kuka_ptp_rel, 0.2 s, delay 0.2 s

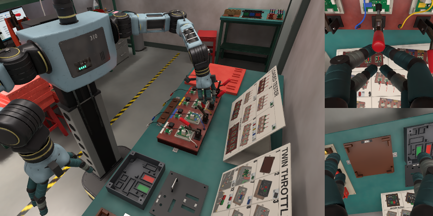R joints 80 79 -73 113 -89 97 123, 418 -359 258, 0 0 -100, 0 100 0, 112, tips 19 -66 131, 19 66 131, -19 66 131, -19 -66 131. L joints 85 58 -95 104 70 -72 -31, 532 269 172, 29 5 -96, -17 99 0, 4, tips 18 10 131, 19 -11 132, -19 -10 131, -19 10 131. Torso joints 758. Base. Camera 787 -400 707, -48 60 -64, 81 59 -5

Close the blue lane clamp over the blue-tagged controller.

R: PTP_REL {A1 -0.04, A2 0.06, A3 -0.01, A4 0.08, A5 -0.01, A6 -0.05, A7 0.02}
L: PTP_REL {A1 -0.17, A2 0.56, A3 -1.36, A4 0.97, A5 0.44, A6 0.74, A7 0.54}
L: GRIP(2.3)
